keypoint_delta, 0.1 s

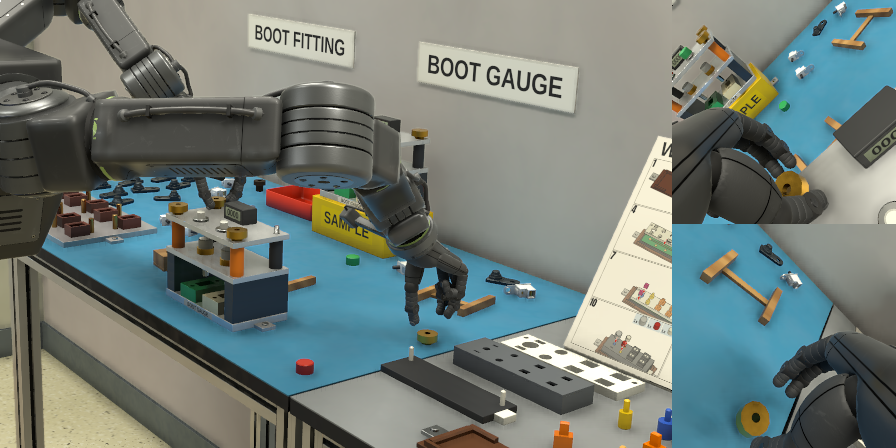R 142 505 1402, 0 100 0, 76 0 64, 42, tips 13 13 105, 20 67 106, 5 67 105, -9 34 55, -18 33 50. L -160 410 1597, 0 100 0, -82 0 -58, 29, tips 26 -21 103, 20 -61 105, 5 -62 105, -9 -35 50, -19 -34 45. Base. Camera 549, 1 27 96, 100 -4 0

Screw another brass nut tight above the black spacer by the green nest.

R499500502500500499500500499t500500500i500500500r500500500l500500499 L498502501483499489516499512t491517501i500500500m500501500r500500501l500500501 B500500500
